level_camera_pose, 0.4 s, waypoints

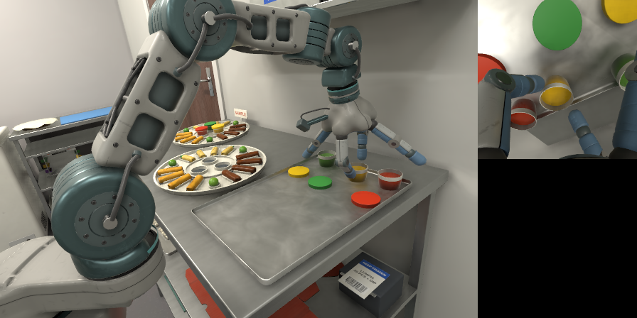R 236 274 577, 21 97 9, 63 -20 75, 52, tips 0 -36 157, 124 0 139, 0 36 158, -124 0 138. Base. Camera 320, -5 37 93, 99 14 0
R559568394521597509563480575052t500500500i500500500m500500500r500500500 B500500500

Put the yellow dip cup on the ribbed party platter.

R559572394518598508563483575052t500499500
